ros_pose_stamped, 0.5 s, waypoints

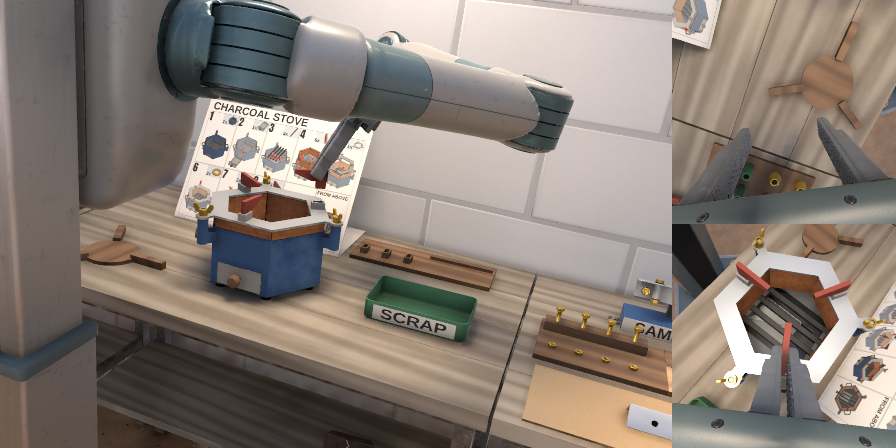R 516 -158 226, -23 40 -88, 87 50 0, 7. L 454 294 187, 0 0 -100, -87 -50 0, 82. Base. Camera -647 -620 589, 88 31 -35, 37 -92 11
right_pose: {position: {x: 0.5162, y: -0.1581, z: 0.2263}, orientation: {x: -0.485, y: -0.841, z: -0.120, w: 0.208}}
right_gripper: {position: 0.0070}
left_pose: {position: {x: 0.4535, y: 0.2942, z: 0.1872}, orientation: {x: 0.865, y: -0.502, z: 0.001, w: 0.000}}
left_gripper: {position: 0.0816}
base: {forward: 0.0000, left: 0.0000, turn_left: 0.000}

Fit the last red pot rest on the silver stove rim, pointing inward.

right_pose: {position: {x: 0.5132, y: -0.1573, z: 0.2055}, orientation: {x: -0.476, y: -0.854, z: -0.150, w: 0.144}}
right_gripper: {position: 0.0000}
left_pose: {position: {x: 0.4534, y: 0.2939, z: 0.1873}, orientation: {x: 0.863, y: -0.505, z: 0.001, w: -0.002}}
base: {forward: -0.0005, left: -0.0001, turn_left: 0.000}
